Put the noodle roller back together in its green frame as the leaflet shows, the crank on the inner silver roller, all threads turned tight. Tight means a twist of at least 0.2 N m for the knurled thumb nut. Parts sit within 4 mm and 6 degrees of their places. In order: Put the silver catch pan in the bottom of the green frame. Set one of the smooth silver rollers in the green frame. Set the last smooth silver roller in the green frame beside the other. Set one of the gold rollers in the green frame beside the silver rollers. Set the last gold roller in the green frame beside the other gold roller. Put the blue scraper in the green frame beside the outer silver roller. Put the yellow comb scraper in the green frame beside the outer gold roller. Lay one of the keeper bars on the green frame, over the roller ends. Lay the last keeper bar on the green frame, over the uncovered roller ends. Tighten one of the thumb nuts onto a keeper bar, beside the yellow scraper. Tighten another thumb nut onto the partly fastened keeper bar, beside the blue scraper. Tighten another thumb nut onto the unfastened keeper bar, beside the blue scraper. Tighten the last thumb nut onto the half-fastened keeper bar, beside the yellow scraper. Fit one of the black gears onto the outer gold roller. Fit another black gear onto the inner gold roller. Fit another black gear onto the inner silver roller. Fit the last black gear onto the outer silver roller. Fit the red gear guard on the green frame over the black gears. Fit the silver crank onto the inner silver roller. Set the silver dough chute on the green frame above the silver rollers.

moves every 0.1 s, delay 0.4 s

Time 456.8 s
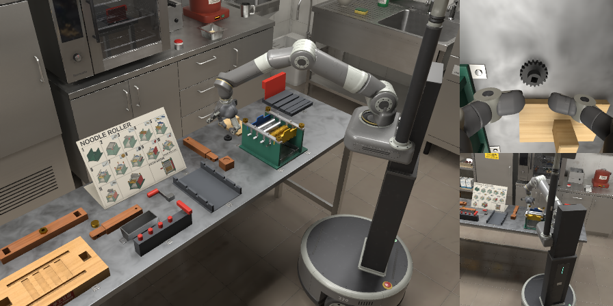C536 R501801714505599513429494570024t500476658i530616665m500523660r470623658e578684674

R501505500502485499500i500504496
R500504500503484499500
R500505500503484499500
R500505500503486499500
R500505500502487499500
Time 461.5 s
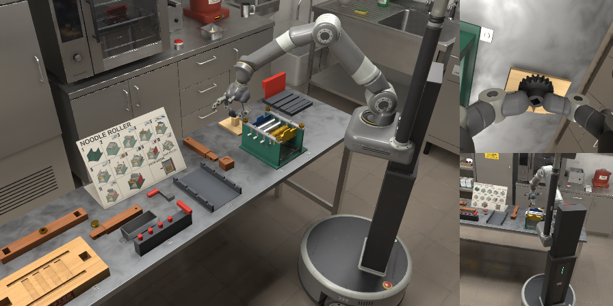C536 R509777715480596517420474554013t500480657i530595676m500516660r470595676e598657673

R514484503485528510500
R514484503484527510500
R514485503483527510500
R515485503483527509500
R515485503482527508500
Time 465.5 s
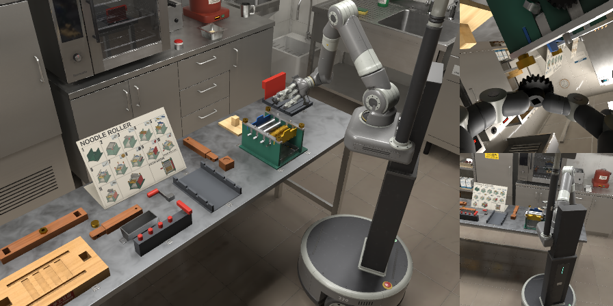C536 R561766726413527460523450416012t500481657i530594676m500516660r470595676e622655713

R513526503468502493500
R511524501470500493500
R507521498474500494500
R503516496480500496500
R499511495488500497500
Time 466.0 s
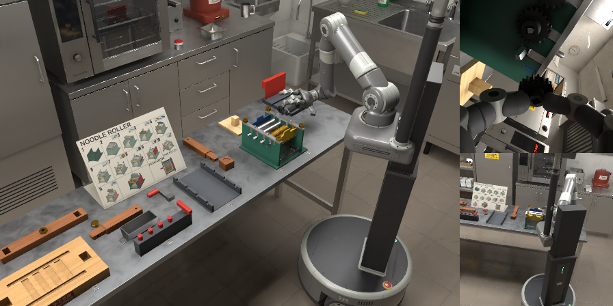C536 R569780727412510454509408461012t500481657i530594676m500516660r470595676e619675732

R498506496494500498500
Rt500513493m500480489r500499500
Rt500509495i500498501m500485492r500497501
R500499500500500500500t500506497i500497502m500490495
Ri500498501r500499500
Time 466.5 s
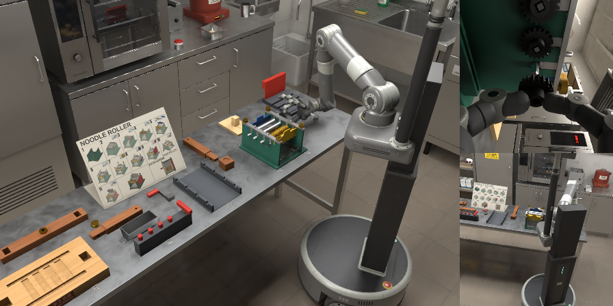C536 R571789726412500452500400499012t500481657i530594676m500516660r470595676e618692741

R499500499i500501500r500501500
R498500498
R497500497
R497500497
R497500497
R496500497499500499500
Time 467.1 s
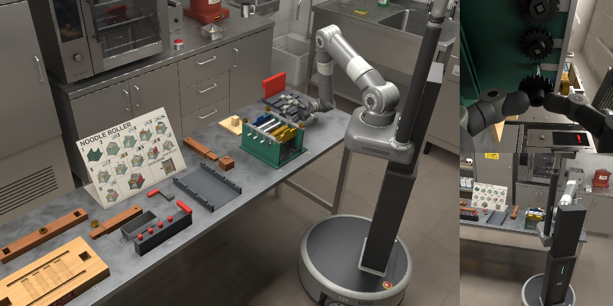C536 R571789725412500452500400500013t500481657i530592677m500517660r470592677e618692741

R496500497
R496500496
R496499496
R496499496
R497500497
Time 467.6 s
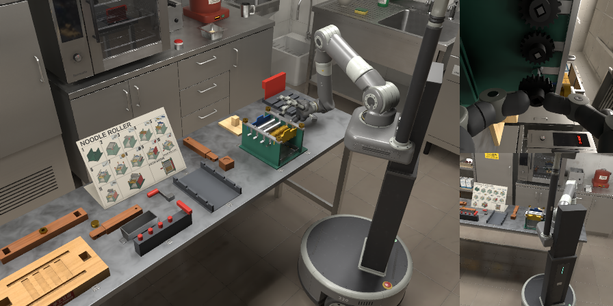C536 R569789724412500452500400501013t500481657i530594677m500517660r470594677e616692740

R497500497
R496500496
R496500496
R496500496
R497500497
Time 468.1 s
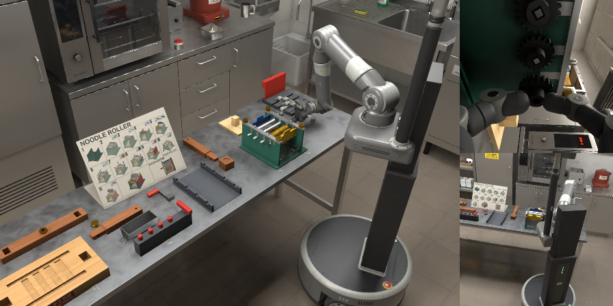C536 R567789722412500452499400501013t500481657i530594677m500517660r470594677e614692739

R496500497
R496500496
R497500496
R497500497
R498499498
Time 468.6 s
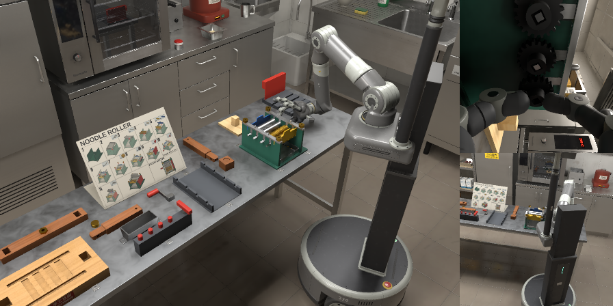C536 R565789720412500452499400501013t500481657i530594677m500517660r470594677e612692737

hold
hold
R500500500t500506497m500491496r500501499
Rt500502499m500497499r500501500
Rt500499500m500501500r500500501
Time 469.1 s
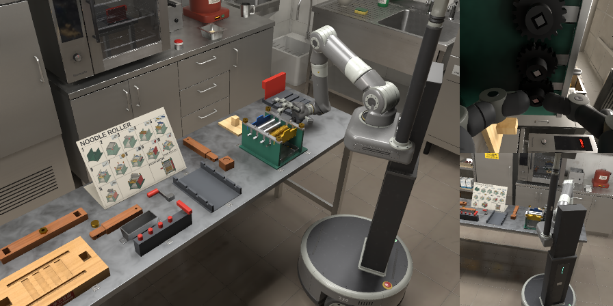C536 R563789718412500452499400501013t500481657i530594677m500517660r470594677e611692736

Rt500498500m500502500r500499500
Rt500496500m500503500
hold
Rt500497500r500501500
Rt500499500
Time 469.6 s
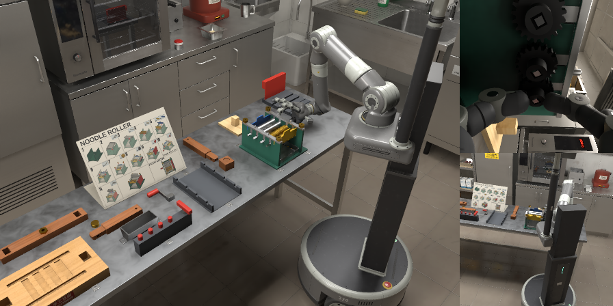C536 R563789718412500452499400501015t500480658i530594677m500518661r470595677e611692736

hold
R504500503
R508499507
R511496509i500511494m500501499r500511494
R512492510i500519490r500517491
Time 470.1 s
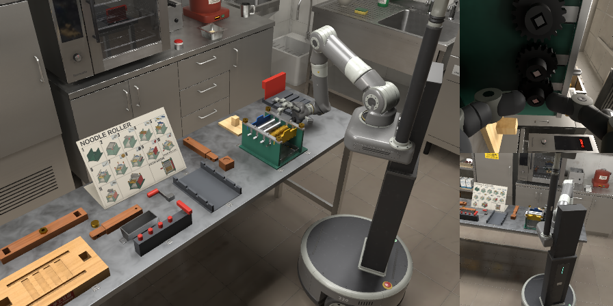C536 R563789718412500452499400501021t500476657i530594677m500520661r470594677e611692736

R513489510i500520488r500517490
R513487509i500516489r500516489
R512485508i500507494r500513490
R509485506i500507494r500512491
R505490503r500508494
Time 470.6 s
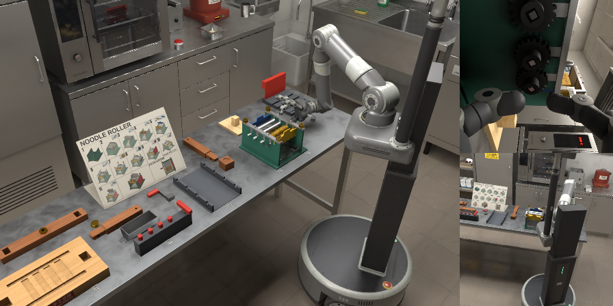C536 R567787722412500452499400501022t500476657i530604672m500521660r470602673e614690738

R502497501
Rr500501499
hold
Rt500500501i500511491
Rt500488508i500510491m500512507r500501499
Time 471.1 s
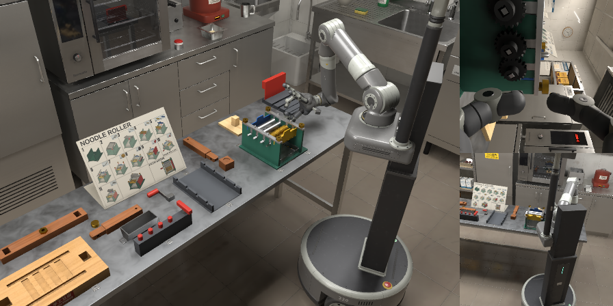C536 R573780725412501452499400501022t500476657i530614666m500521660r470624658e620684738

Rt500457515i500506494m500544515r500499499
Rt500424507i500500498m500573510r500497500
Rt500420493i500502497m500570500r500501498
Rt500441485i500503496m500554487
Ri500500498m500530486r500500499
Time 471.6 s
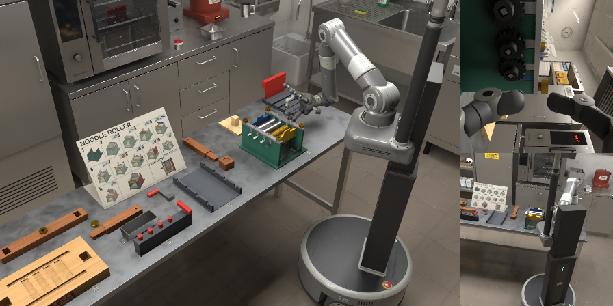C536 R573780726412500452499400501026t500474659i530620661m500523662r470623659e620684738

Ri500498500m500517490
Rt500494495i500498501r500497501
Rt500504505i500485510m500489508r500484510
R500499504506502503500t500504504i500493504m500493504r500492504e507497503
R501498509513505506500
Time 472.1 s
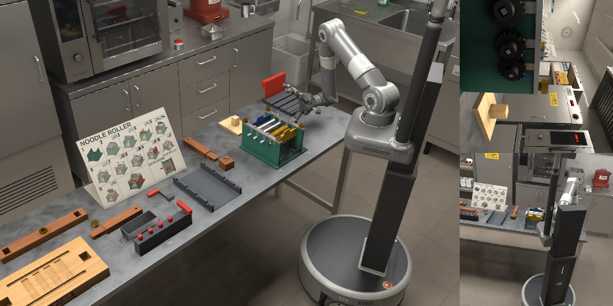C536 R573780726412500452499400501152t500387661i530621659m500611665r470621659e620684738

R502497514519506509500
R502497517524507510500r500501499
R501498519528509510500
R501497520530509510500
R502496520530509509500
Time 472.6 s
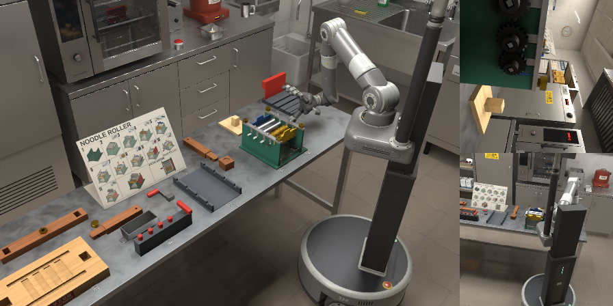C536 R573779728410501456505401488152t500387662i530610665m500610665r470610665e624683740

R502497520530509508500
R502497520531508507500
R502497521531508506500
R502497520531509505500
R502497519531509504500
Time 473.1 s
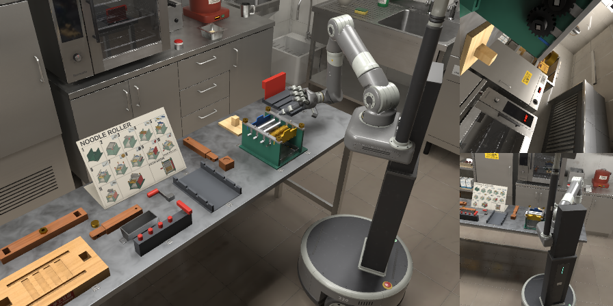C536 R573778738405502470517421441152t500387662i530611664m500611665r470611664e631680741

R502497519531508503500
R501497520532508502500
R501496521532508501500
R501496520531508499500
R501497519532509498500
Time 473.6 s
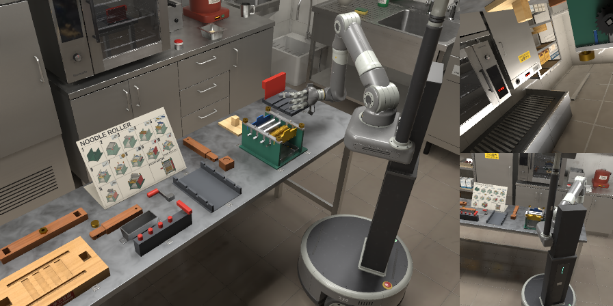C536 R574777750401504488511471405152t500387662i530611664m500611665r470611664e638677742

R501497519532509497500
R502497520531508496500
R502497520531508495500
R501497520531508494500
R501497520531507493500
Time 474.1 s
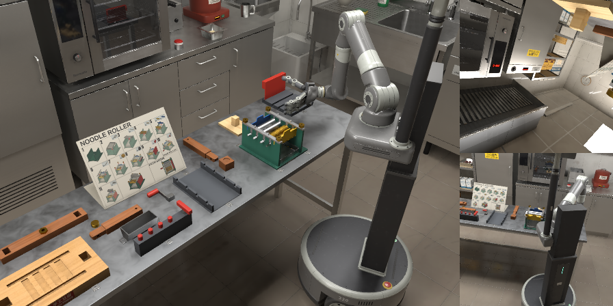C536 R574775761400505505497533406152t500387662i530611664m500611665r470611664e642674742

R501497520531507491500
R501497520530508490500
R500497519530508490500
R501498519530508489500
R501499520529508487500
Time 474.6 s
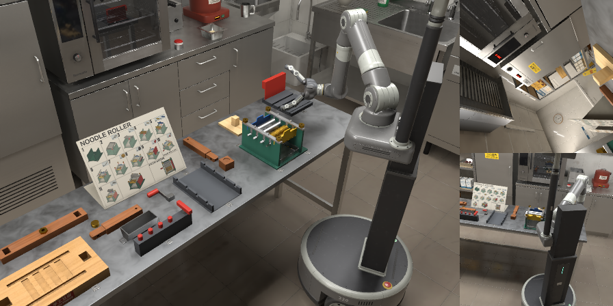C536 R575773774403506524492585448152t500387662i530611664m500611665r470611664e643672740

R501500520528508486500
R500501520528507485500
R501504520528507484500
R501507520527508484500
R500511519527508483500
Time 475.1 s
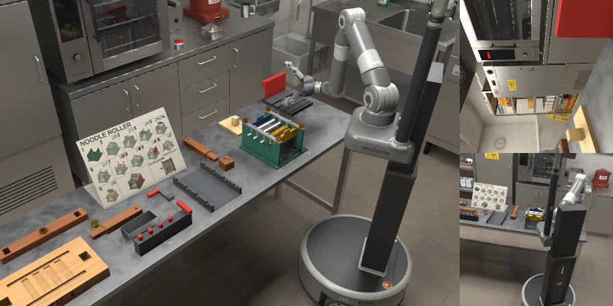C536 R576772785409507540507600498152t500387662i530611664m500611665r470611664e640670739

R500514520526507481500
R501516520525507480500
R501517520525508480500
R500517520524508479500e480516500
R500517519522507479500
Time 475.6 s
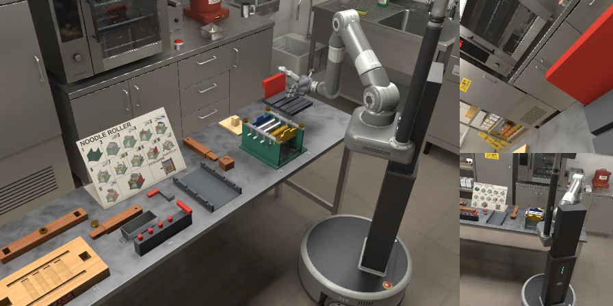C536 R576775796417507555538580546152t500387662i530611664m500611665r470611664e633673738

R501516518521507479500
R500514515518506481500
R499512512514505485500
R500507508508504491500
hold
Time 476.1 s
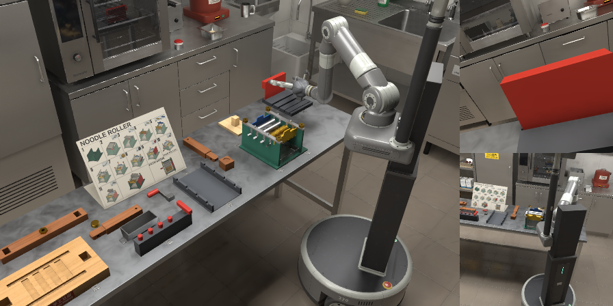C536 R577784808428508569568531567152t500387662i530611664m500611665r470611664e622682738

hold
R495504506
R489507513
R486509515
R487507514
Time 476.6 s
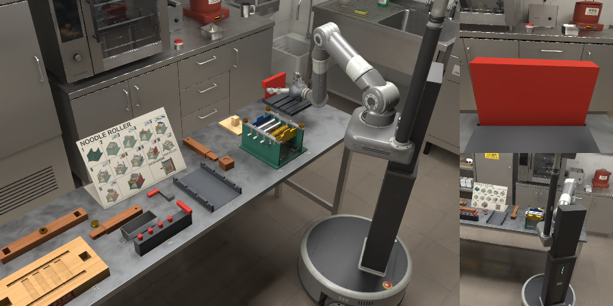C536 R577789814435507576576499565152t500387662i530611664m500611665r470611664e614688737

R489506512
R491505511
R494504508
R496503506
R497501503500500499500
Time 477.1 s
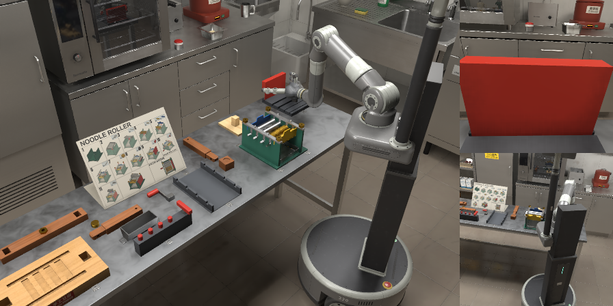C536 R572792820435507576576500565152t500387662i530611664m500611665r470611664e614693739

R499500501
hold
Rt500503503i500495504m500494504r500496503
Rt500511508i500487509m500487509r500488509
Rt500511508i500487509m500487509
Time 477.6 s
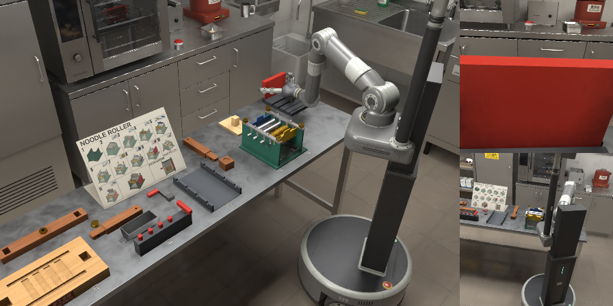C536 R568794824435508576576500565152t500387662i530611664m500611665r470611664e613695740

Rt500512508i500487508m500488508r500488508
Rt500498498i500489506m500488506r500488507
Rt500499499i500501500m500499500r500500499
Rt500507504i500498500m500497501r500499500
Rt500518509i500496501m500496501r500497500
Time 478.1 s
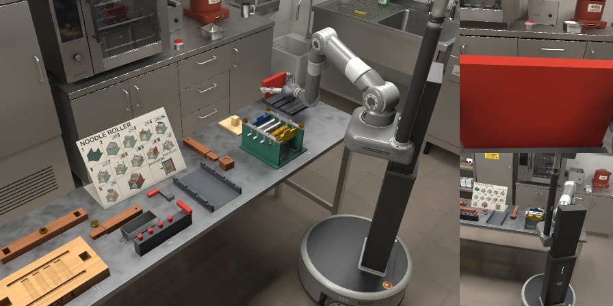C536 R568794824435508576576499565152t500395668i530600672m500600672r470601672e613695740

Rt500523511i500491504m500491504r500492504
Rt500520509i500490504m500489504r500491504
R499500501t500517508i500489505m500489505r500490505
Rm500488505
Rm500489505
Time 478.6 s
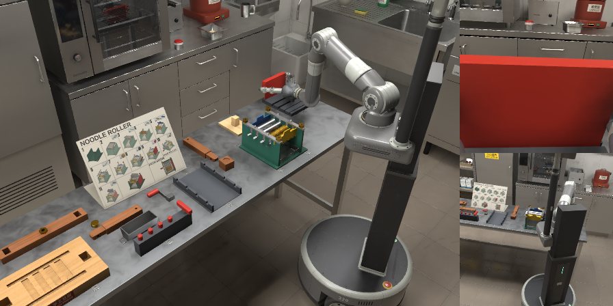C536 R568794824435508576576500565152t500397669i530598673m500598673r470598673e613695740

Rr500490504
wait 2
R499500501501501501500
R500499500
R500497500501500502500
R500494499502501502500
R501491499502501501500
R501488499501500501500
R501487500
